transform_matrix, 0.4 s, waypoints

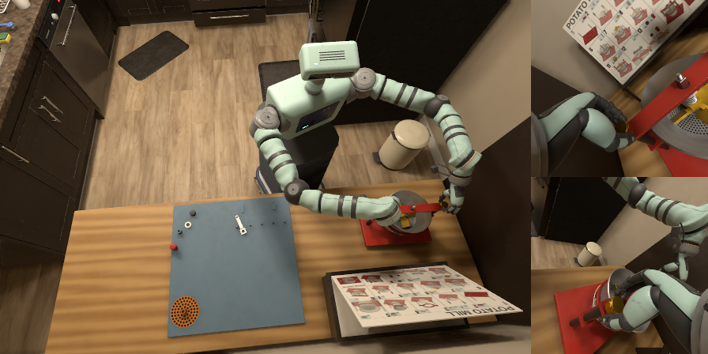R 562 17 212, 0 0 -100, -12 99 0, 35, tips 13 16 104, 17 63 105, 3 63 105. L 650 220 213, 0 0 -100, -95 33 0, 19, tips 14 -22 104, 18 -53 105, 4 -55 105. Base. Camera 665 -517 1207, -38 19 -90, 46 89 -1
right matrix: -0.992 -0.123 0.000 0.562 -0.123 0.992 0.003 0.017 -0.001 0.003 -1.000 0.212; gripper: 0.035; thumb: 0.013 0.016 0.104; index: 0.017 0.063 0.105; middle: 0.003 0.063 0.105
left matrix: -0.325 -0.946 0.003 0.650 -0.946 0.325 0.001 0.220 -0.002 -0.003 -1.000 0.213; gripper: 0.019; thumb: 0.014 -0.022 0.104; index: 0.018 -0.053 0.105; middle: 0.004 -0.055 0.105
base: 0.000 0.000 0.000

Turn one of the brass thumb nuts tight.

right matrix: -0.994 -0.110 -0.001 0.562 -0.110 0.994 0.002 0.017 0.000 0.002 -1.000 0.212; gripper: 0.026; thumb: 0.013 0.021 0.104; index: 0.017 0.059 0.105; middle: 0.003 0.058 0.105
left matrix: -0.551 -0.835 -0.002 0.650 -0.835 0.551 0.002 0.219 0.000 0.003 -1.000 0.212; gripper: 0.005; thumb: 0.014 -0.025 0.104; index: 0.018 -0.052 0.105; middle: 0.004 -0.054 0.104
